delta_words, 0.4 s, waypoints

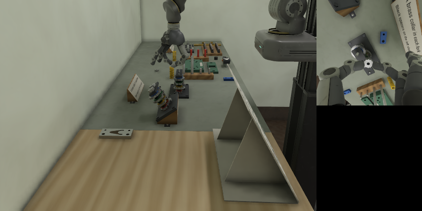R 66 398 1493, -1 100 0, -81 -1 59, 19, tips 0 -24 159, 30 106 170, 0 18 161, -30 108 169. Base. Camera 552, -1 38 92, 100 3 0

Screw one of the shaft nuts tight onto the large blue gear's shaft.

R right 23 up 31 near 29 ccw 8 tipright 1 close 14t500512493i500496503m500482490r500494503 B500500500
